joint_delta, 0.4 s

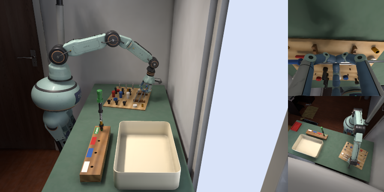R joints -10 64 59 3 63 136, 596 126 68, -18 3 -98, -60 -80 9, 3, tips 0 -7 132, 5 2 132, -13 8 132. Torso joints 319. Base. Camera 528 -1519 776, 3 91 -41, 100 -2 3

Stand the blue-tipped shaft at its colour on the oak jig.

R560410566495517304497t500512491i483491484m518490486
